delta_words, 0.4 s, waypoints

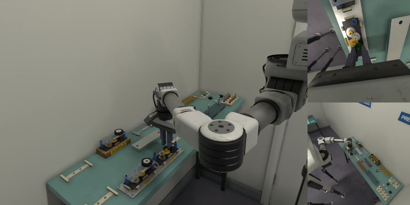R 29 487 728, 0 100 0, -78 0 63, 18. Base. Camera 1347, -2 39 92, 100 5 0

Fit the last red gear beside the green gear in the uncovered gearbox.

R right 20 up 27 away 43 cw 14 open 6 B500500500
